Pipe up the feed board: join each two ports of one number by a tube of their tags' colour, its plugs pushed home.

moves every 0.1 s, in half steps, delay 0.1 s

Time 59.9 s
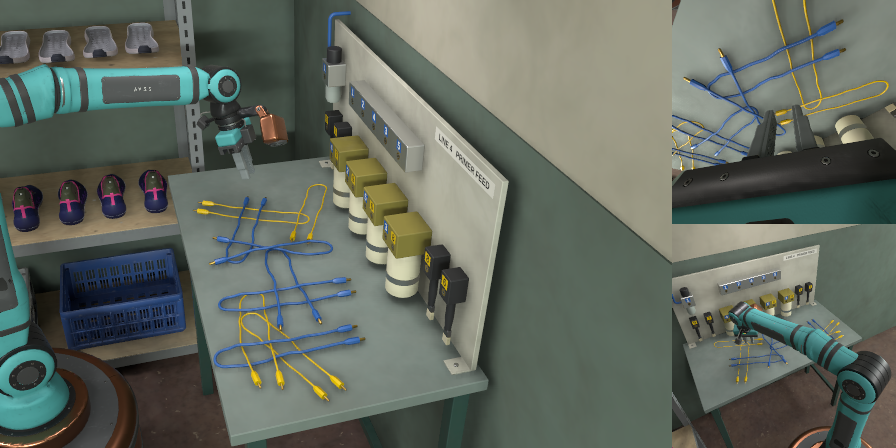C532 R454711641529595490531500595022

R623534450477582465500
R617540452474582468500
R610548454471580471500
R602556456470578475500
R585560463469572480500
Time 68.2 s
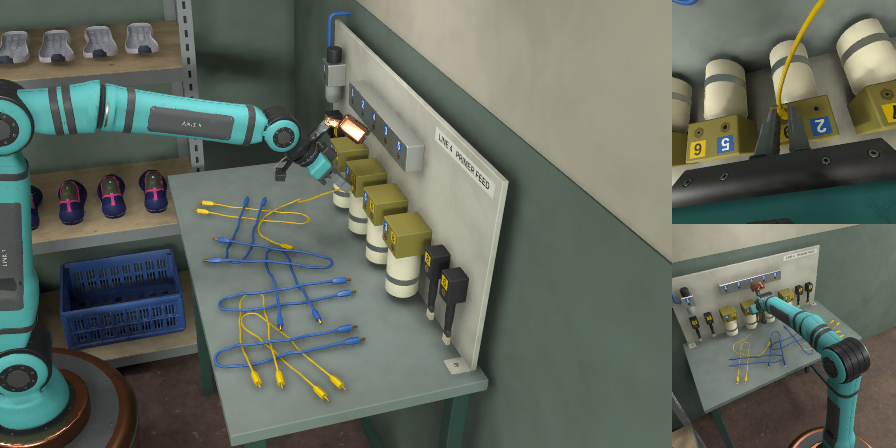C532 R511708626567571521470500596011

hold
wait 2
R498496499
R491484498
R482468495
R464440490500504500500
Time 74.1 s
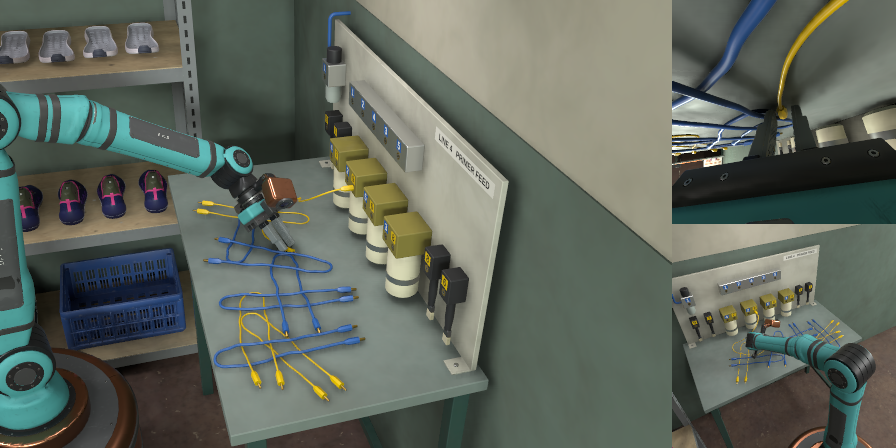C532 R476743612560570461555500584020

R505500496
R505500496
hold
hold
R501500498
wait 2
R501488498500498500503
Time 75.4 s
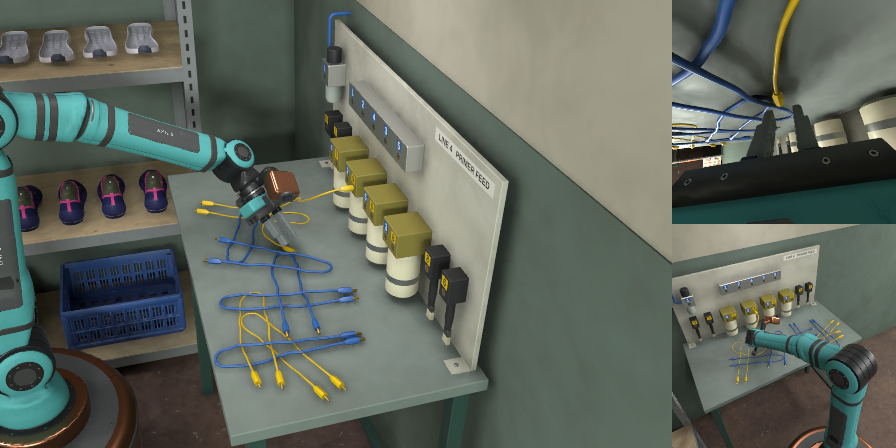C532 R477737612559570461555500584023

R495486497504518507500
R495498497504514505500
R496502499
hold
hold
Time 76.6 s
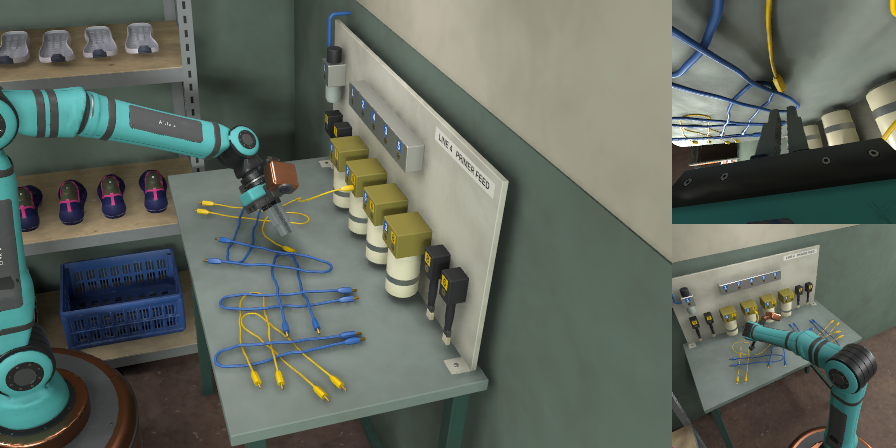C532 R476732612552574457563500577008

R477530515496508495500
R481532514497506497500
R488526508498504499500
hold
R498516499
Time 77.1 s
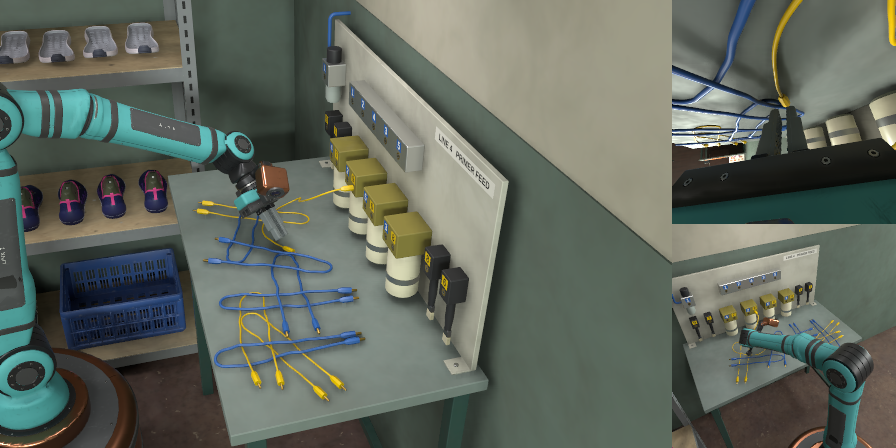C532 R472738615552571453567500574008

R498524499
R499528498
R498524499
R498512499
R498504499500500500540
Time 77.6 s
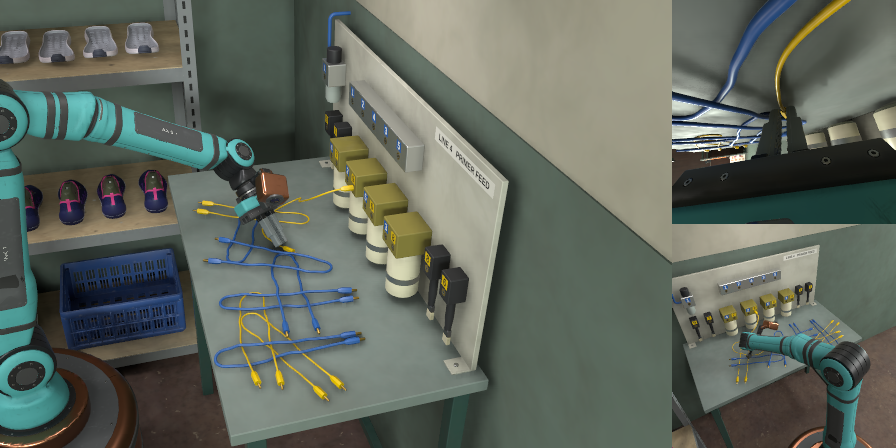C532 R472743615552571452567500574008

R500498500500500500540
R500498500500500500536
hold
R498496499502500499488
R498490499
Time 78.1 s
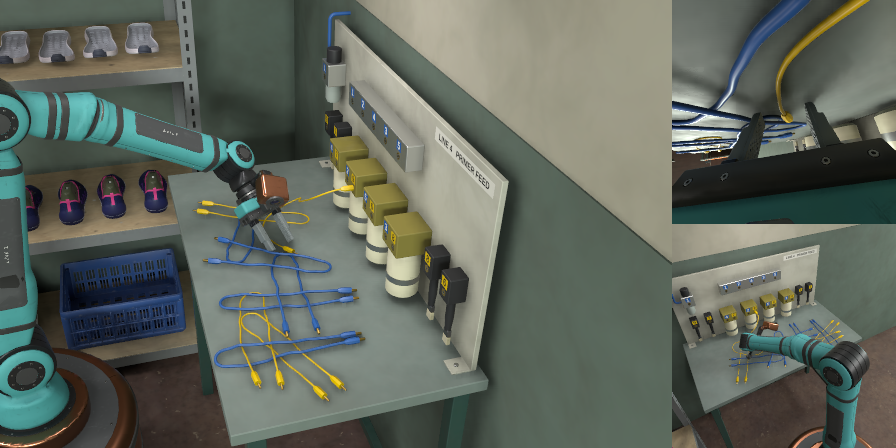C532 R472743615552571452567501574052

R499480498500500500480
R501464496500500500500
R505452495500498500500
R509452489502496501500
R513462488503494503500
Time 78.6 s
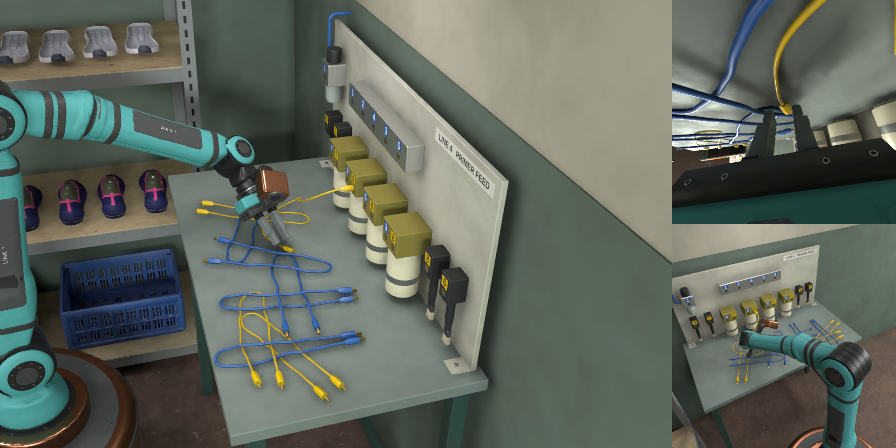C532 R473739615552571453567500574022

R516474485503494503500
R516480485503494503500
R513482486503494503500
R510484491
R505490495
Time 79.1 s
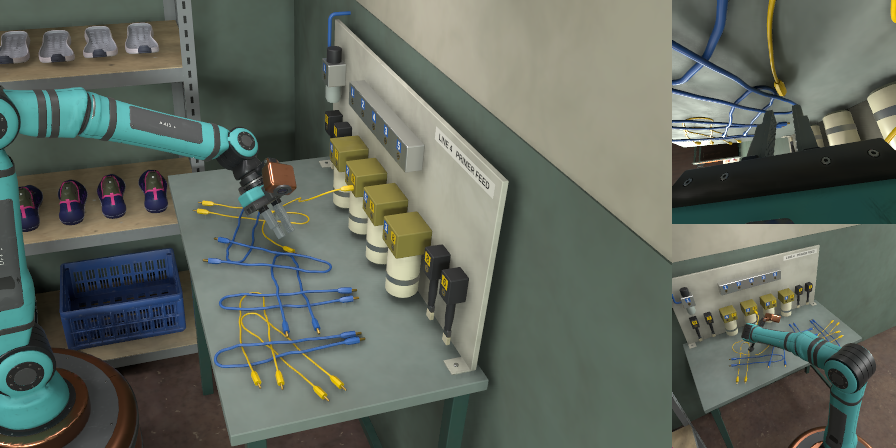C532 R476733612552573456564500577022

hold
hold
hold
R494516502497498497494
R490536507496494493500
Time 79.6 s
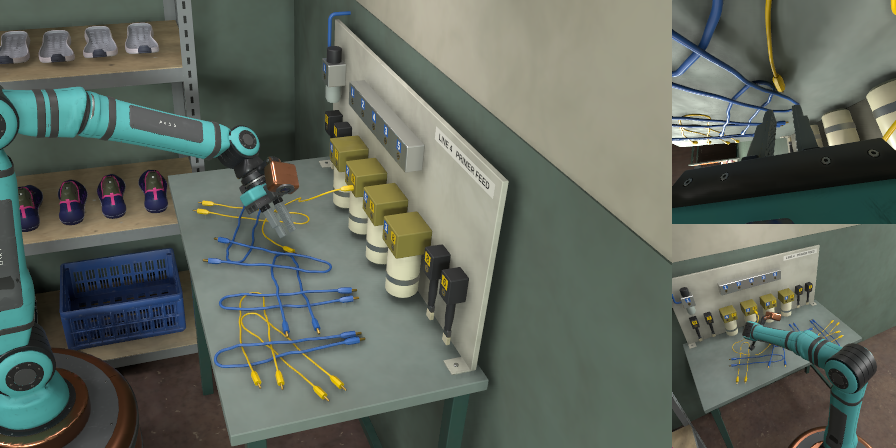C532 R477732611552574457563500578020

R488550508
R488550508
R491538505
R496528501
R507514494
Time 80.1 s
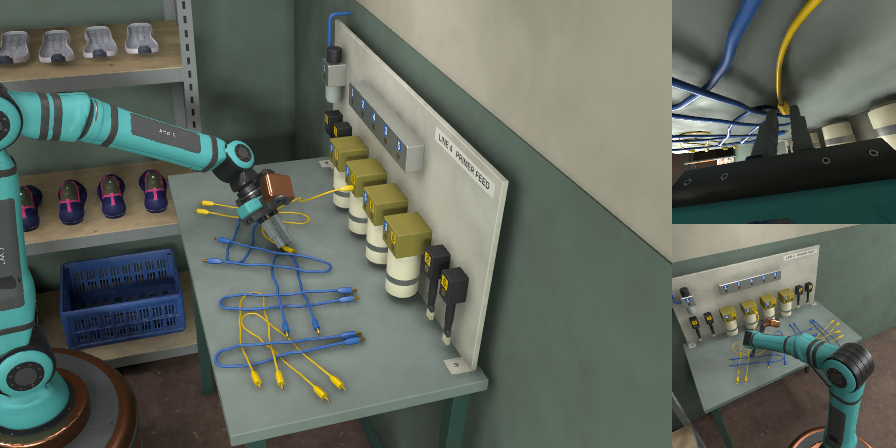C532 R475742613556571457561500579016

R516506485
R515500485
R510498491
hold
R499498498499500498484
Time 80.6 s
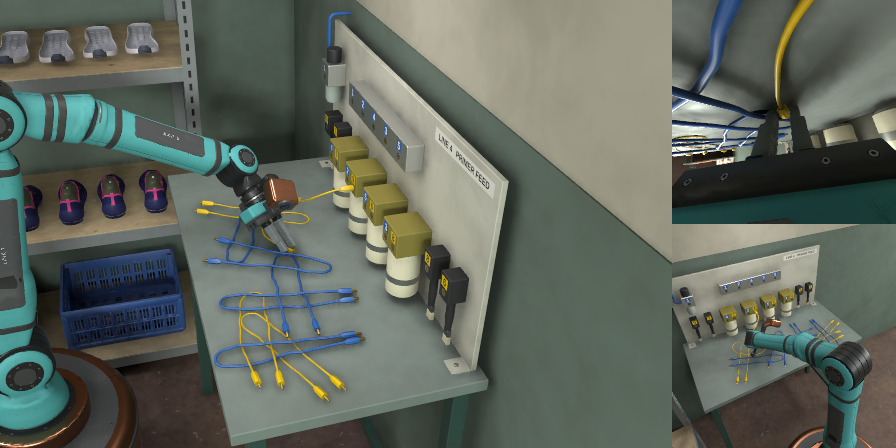C532 R477743611555572457561500579016

hold
hold
hold
R498498501
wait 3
R498480501
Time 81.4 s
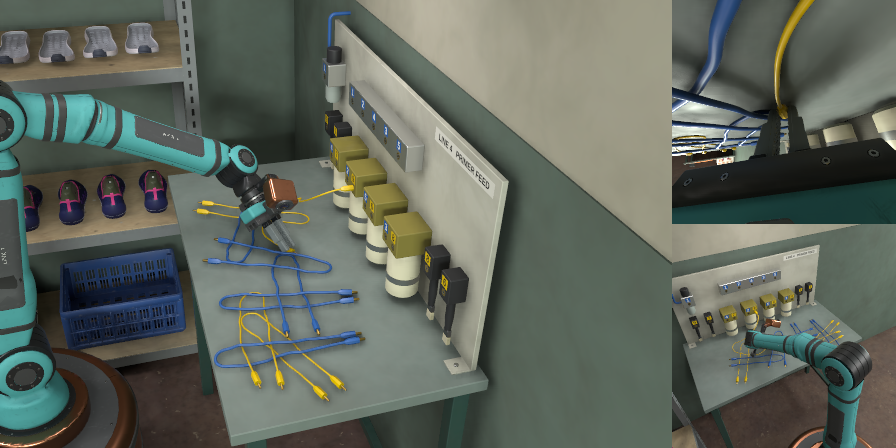C532 R477743611556571457561500579011

R498460509
R499428532502496499500
R499408561504490499500
R498400596507478496500
R500404623511466495500
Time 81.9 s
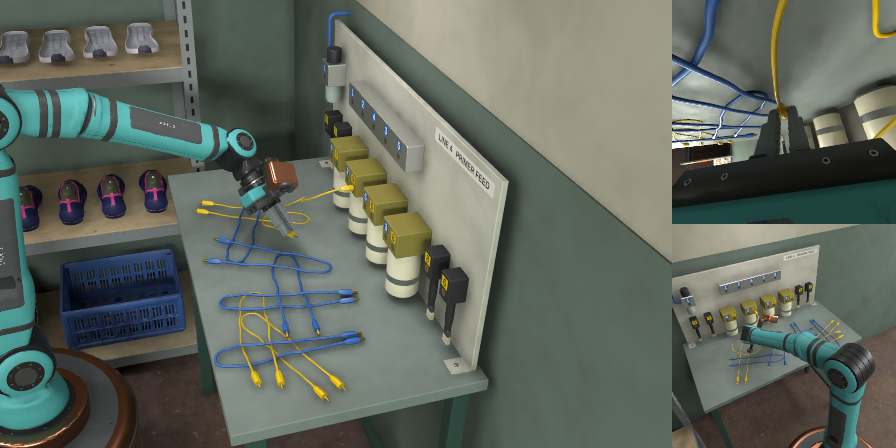C532 R477732617557571460559499581011

R499418642515458494500
R500428654517452493500
R500440660519450495500
R501448664519448495500
R504454667520448496500
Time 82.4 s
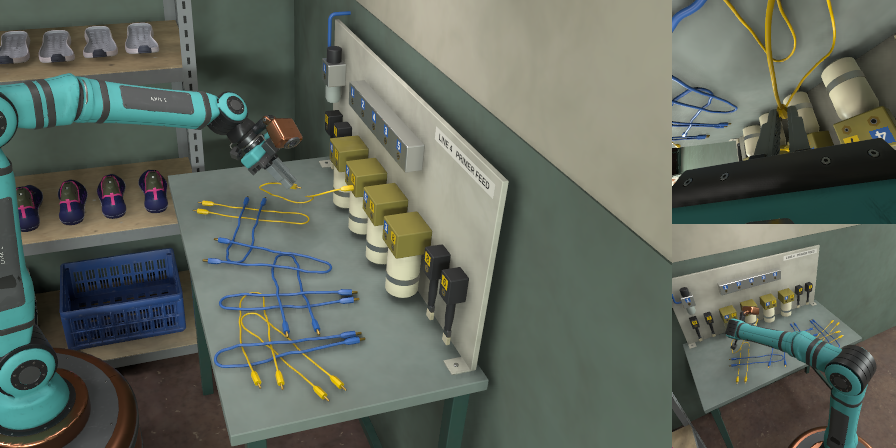C532 R477716647568572486532489594011

R507460669520448496500
R509466670520446498500
R513470669523446500500
R521476667521446502500
R530482662521448502500
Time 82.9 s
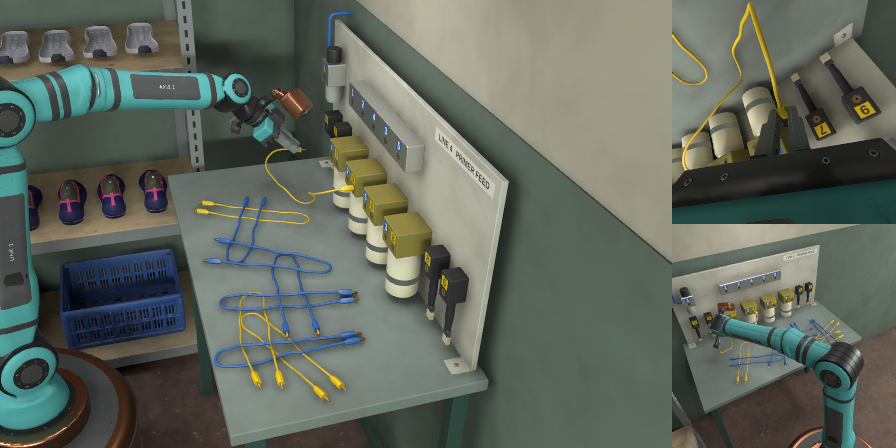C532 R479709682568571521496476597011

R542490640518458503500
R550494610513468502500
R547498570509482502500
R538500539
R523500516
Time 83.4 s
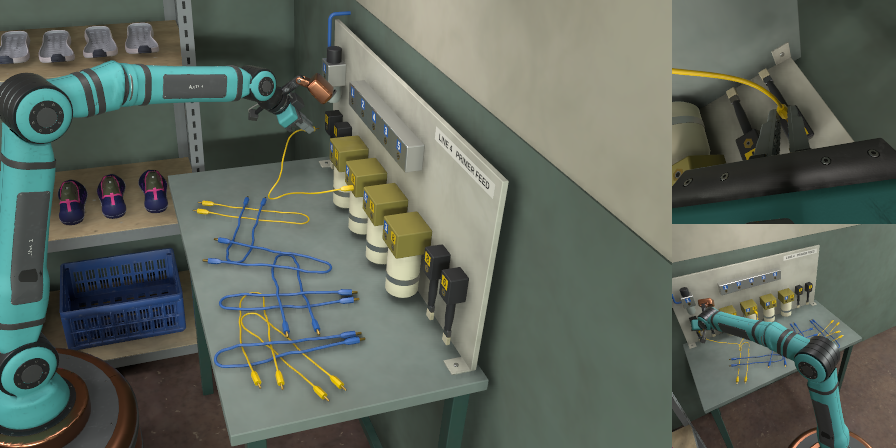C532 R488708707558569543473467590011

hold
hold
hold
hold
hold
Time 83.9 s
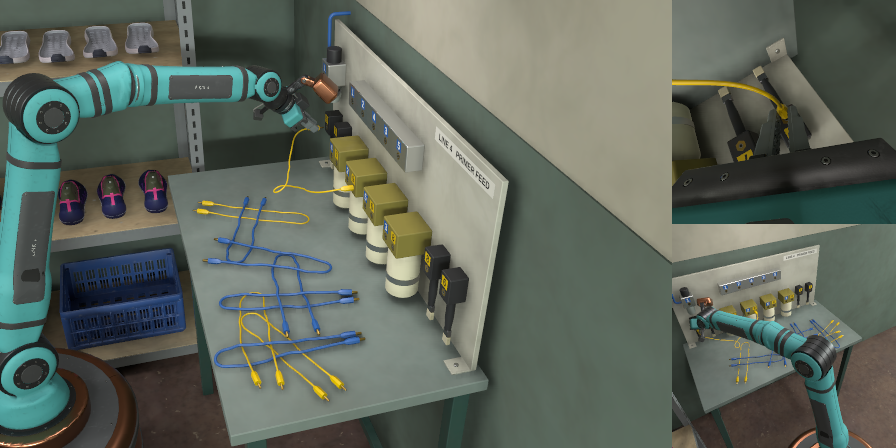C532 R490708709558569544472466590011

hold
hold
R501496498
R506496498
R515496500
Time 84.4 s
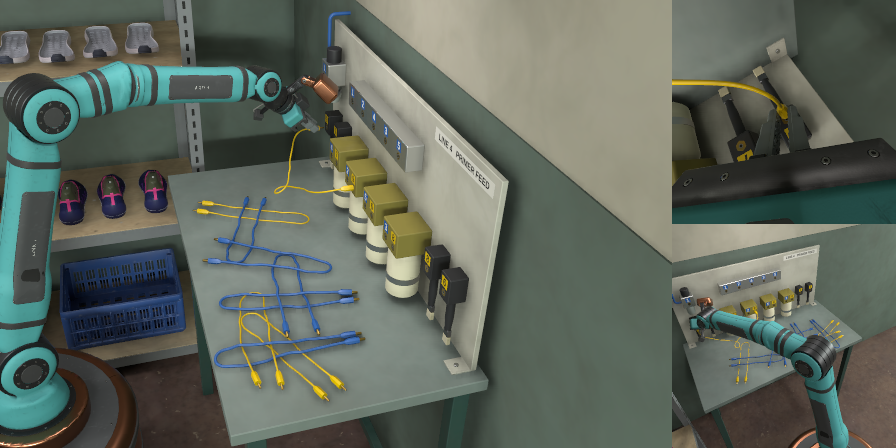C532 R490708709558569544473466590011

R520496503
R522498504
R523498506501500498500
R525500507503502495500
R529502508
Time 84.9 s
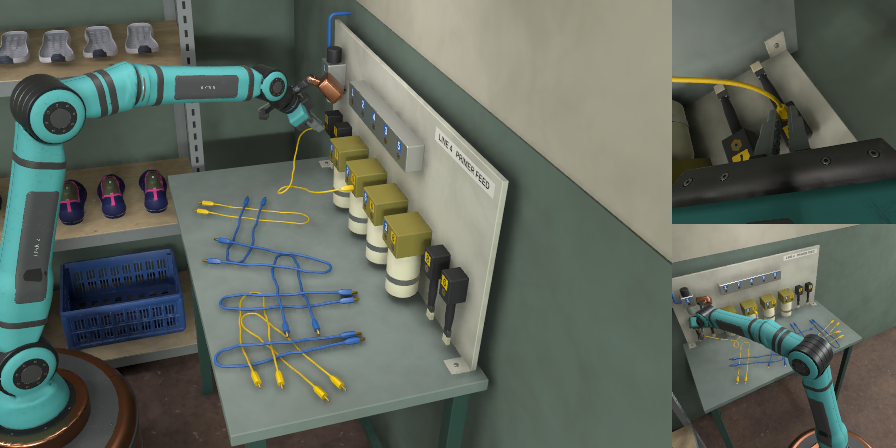C532 R493708710558569544472466590011

R530502510503502495500
R527502509
R521502507503502495500
hold
R519502507
R509498502503500497500
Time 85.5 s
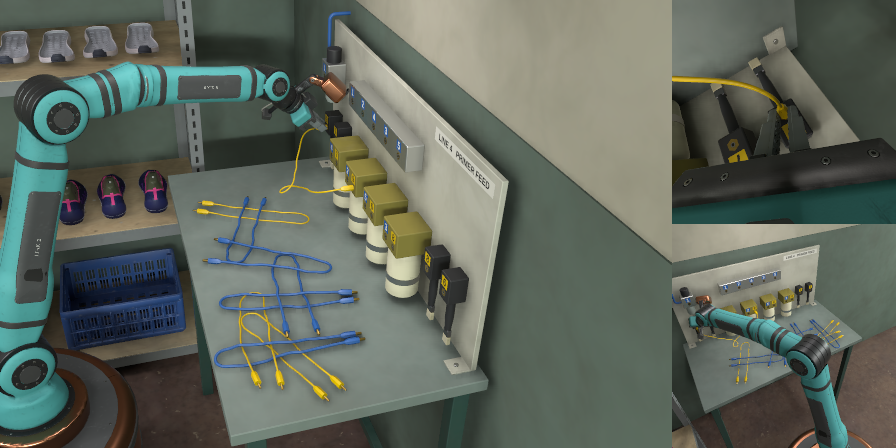C532 R496708710558569544473466590011

R499496498502498499500
R498496499
R498496499500500500500
R499496498
hold
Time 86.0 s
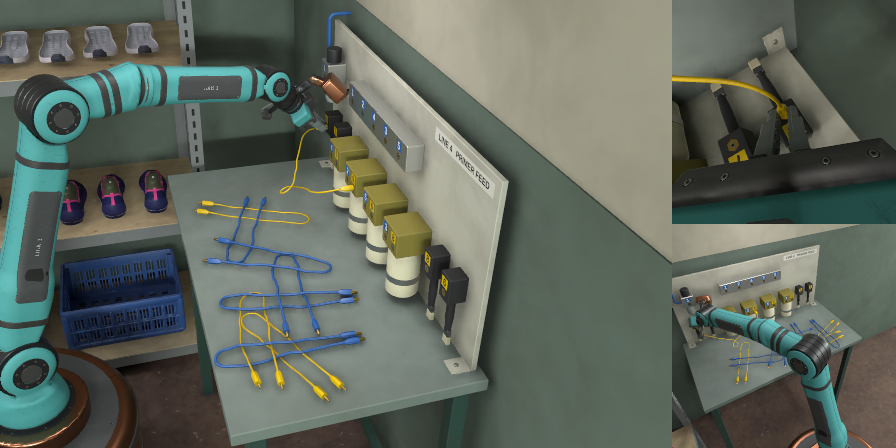C532 R496708710558569544472466590011

hold
R499496498500500500511
hold
hold
hold
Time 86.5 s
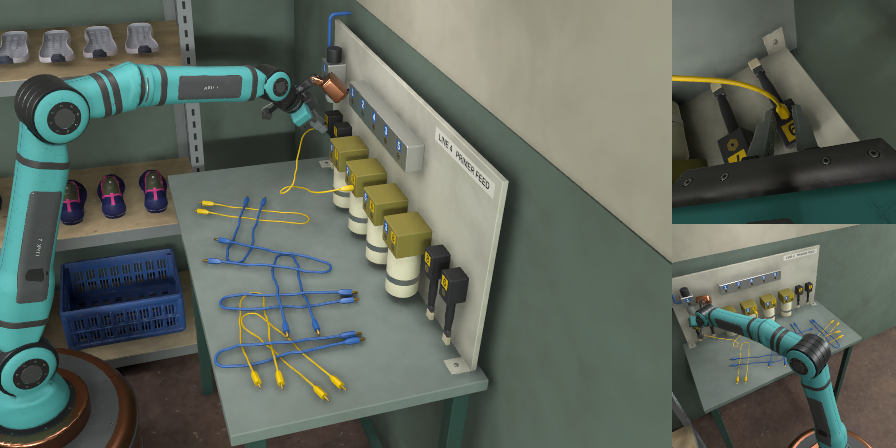C532 R496708710557569544472466590022

R496494495
R490486488
R479474479500498500500
R462448461499486498500
R444424443498470499500
R434408421493450498500
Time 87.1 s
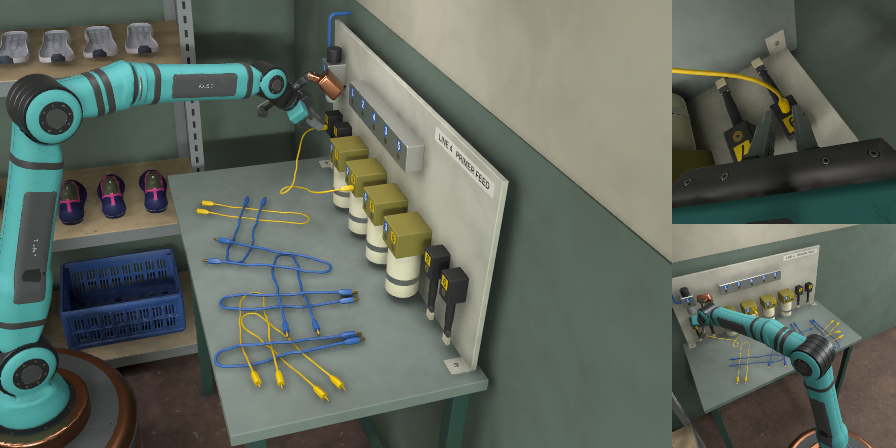C532 R492704707556569546469466589022

R429406410491438498500
R428414400491428496500
R426424394492422494500
R424438387491416492500
R424452380493412491500
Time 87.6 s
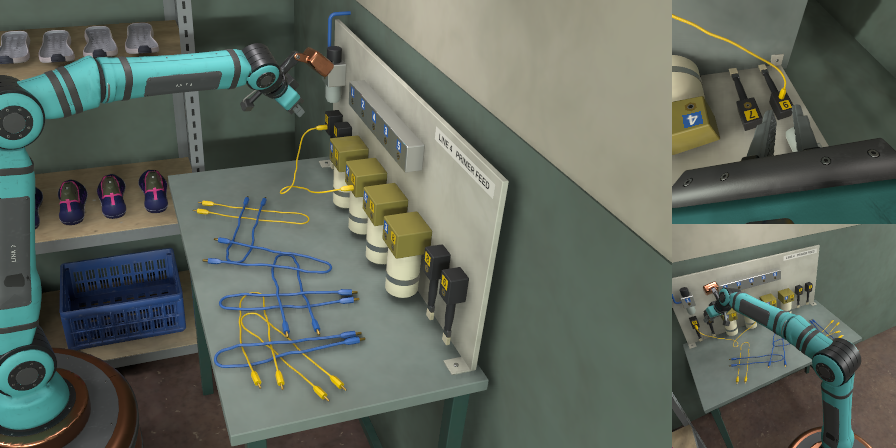C532 R477687688533571562431473567022

R424472378493410491500
R425490376495408491500
R426512378495408489500
R427530375497408488500
R428550377497408488500
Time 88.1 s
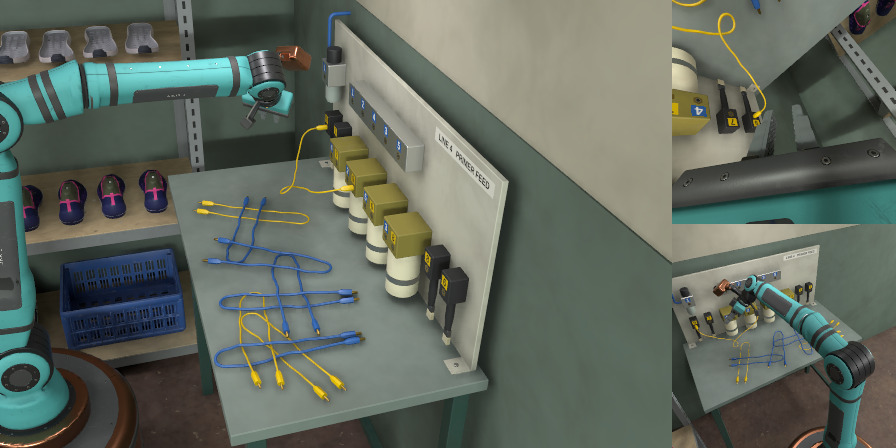C532 R463682665499573569404481519022

R430566379497410490500
R434584384499412490500
R439596388500414492500
R443608396502416491500
R447616403502418491500
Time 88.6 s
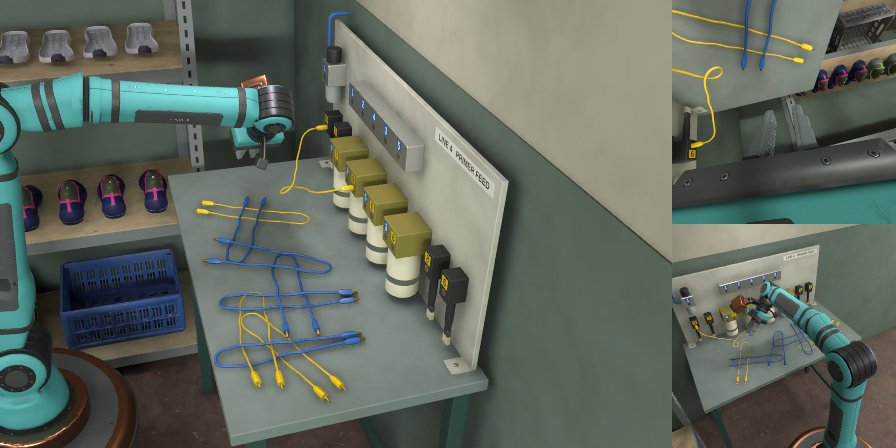C532 R448698639463575555412492453022

R451622410504422493500
R456624419504426493500
R465618435503434495500
R473606449503442495500
R482580468501456498500
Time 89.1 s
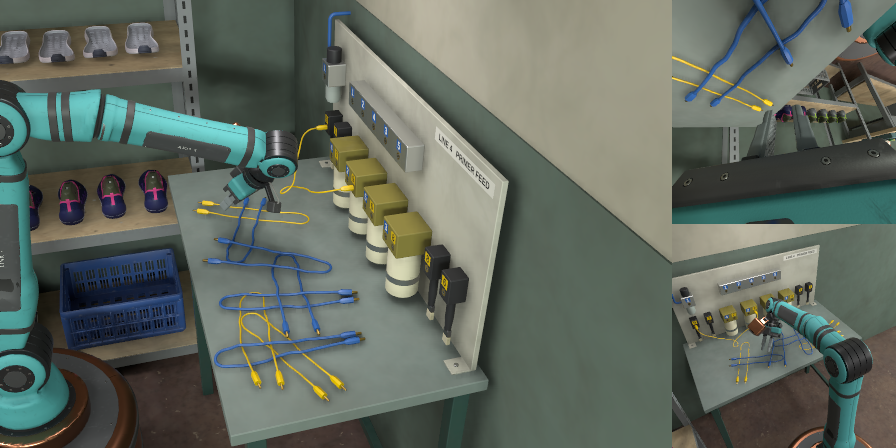C532 R439723623444576533448499415022

R489554482499470498500
R496526493499484498500
hold
hold
hold
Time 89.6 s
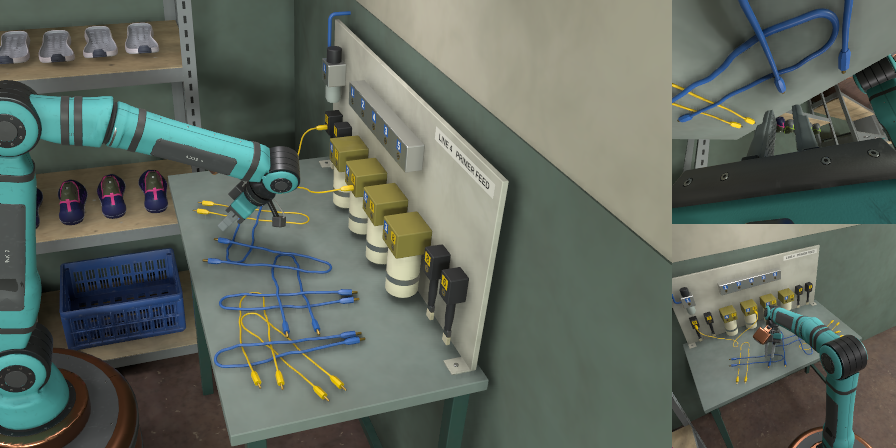C532 R438732620440577524464501407022

R498498499
hold
R496508499
R492528502501500502500
R490544503
R490552503
R492544500
R494534500
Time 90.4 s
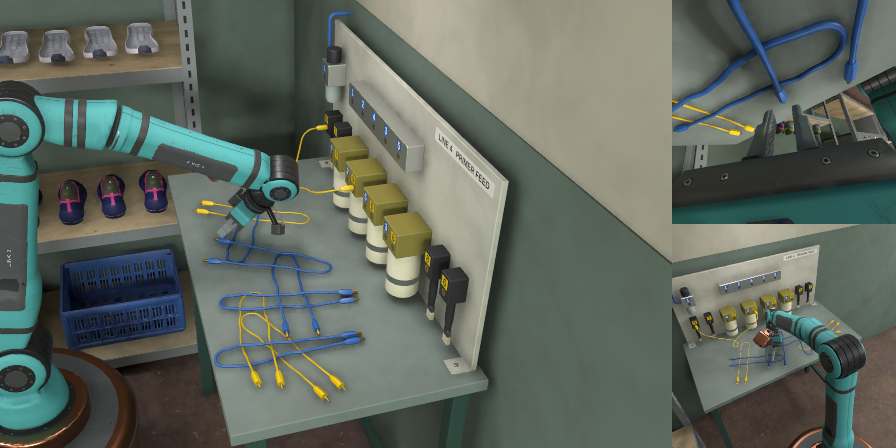C532 R437738620439576524464500407022

R496520499
R498508501
hold
hold
R498498501500500500478
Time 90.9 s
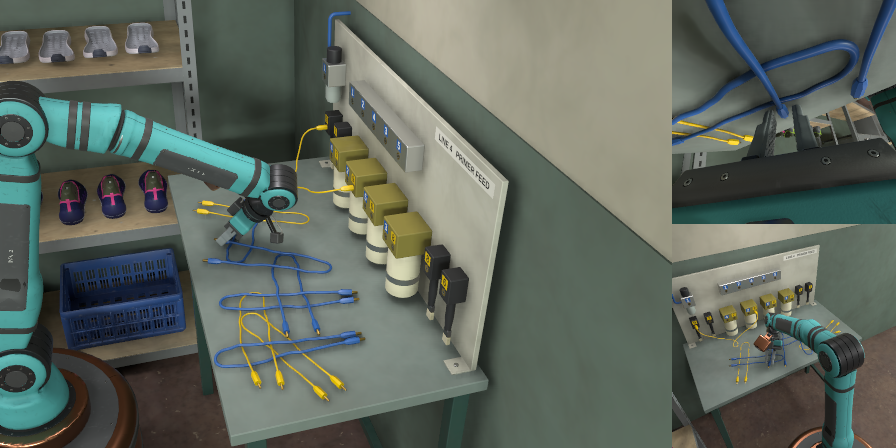C532 R436743620439576524464500407022

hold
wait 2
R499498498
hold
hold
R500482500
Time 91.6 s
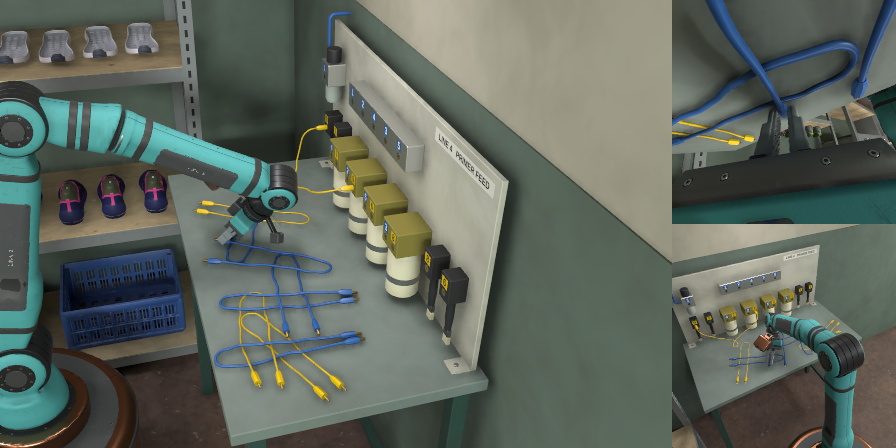C532 R436743620439576524464500407011

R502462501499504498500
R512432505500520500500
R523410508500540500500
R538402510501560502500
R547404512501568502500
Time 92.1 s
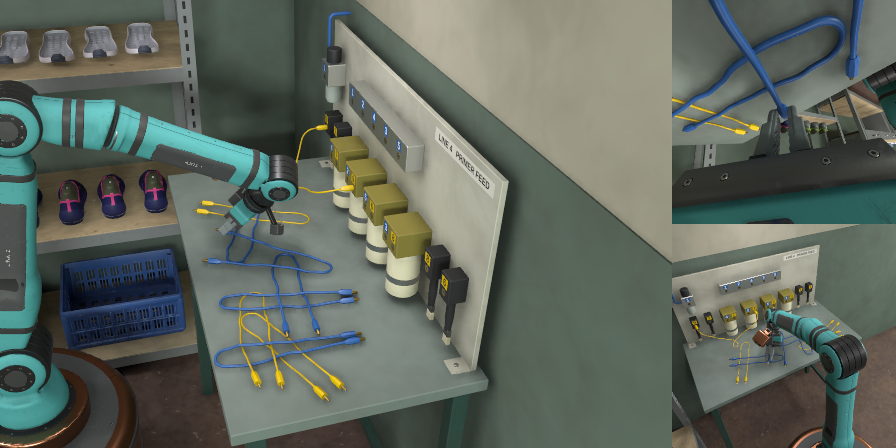C532 R438734621442576529455500410012

R556414513502572501500
R558422515502574501500
R561430516502574499500
R561436516502574499500
R563440515502574499500
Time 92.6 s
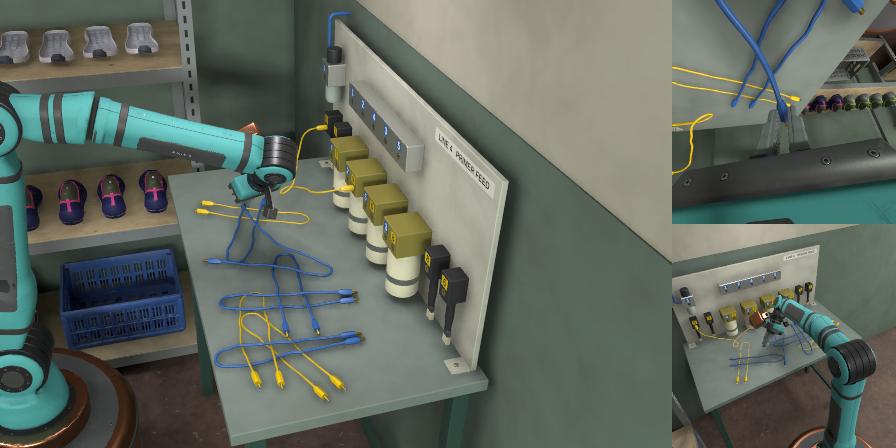C532 R449717623462575554417499444011

R563446515504574499500
R565450515504576499500
R566454514501576498500
R566458512501576498500
R566462514501574498500
